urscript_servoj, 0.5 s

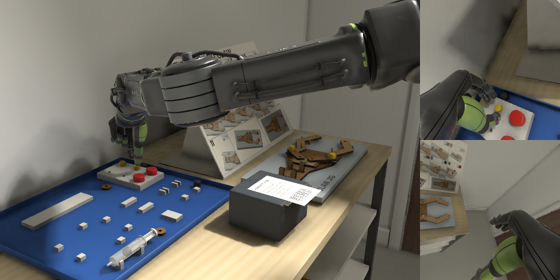R joints 115 46 -76 128 -93 99 -100, 380 -138 362, 0 0 -100, 100 0 0, 96, tips 15 -12 123, 21 106 124, 4 106 125, -13 107 122, -28 104 102. L joints 52 67 -59 64 84 -40 -7, 558 542 51, 5 0 -100, -100 -2 -5, 24, tips 15 -27 124, 23 -66 126, 6 -66 125, -10 -40 66, -22 -39 59. Torso joints 417. Base. Camera -465 675 450, 90 -28 -33, -29 -96 0
servoj([2.0138, 0.8113, -1.3212, 2.2349, -1.6191, 1.7366, -1.7396]) # right
rq_move(0) # right
set_thumb([0.015, -0.012, 0.123]) # right
set_index([0.021, 0.106, 0.124]) # right
set_middle([0.004, 0.106, 0.125]) # right
set_ring([-0.013, 0.107, 0.122]) # right
set_little([-0.028, 0.104, 0.102]) # right
servoj([0.9122, 1.1651, -1.0328, 1.1122, 1.4686, -0.6959, -0.1306]) # left
rq_move(191) # left
set_thumb([0.015, -0.027, 0.124]) # left
set_index([0.023, -0.066, 0.126]) # left
set_middle([0.006, -0.066, 0.125]) # left
set_ring([-0.010, -0.040, 0.066]) # left
set_little([-0.022, -0.039, 0.059]) # left
set_torso([0.417])
set_base([0.000, 0.000, 0.0000])

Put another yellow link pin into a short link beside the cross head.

servoj([0.8857, 1.1458, -1.0349, 1.0899, 1.4653, -0.6633, -0.1296]) # left
set_index([0.024, -0.066, 0.125]) # left
set_ring([-0.011, -0.040, 0.066]) # left
set_little([-0.021, -0.039, 0.059]) # left
set_base([0.000, 0.000, 0.0001])
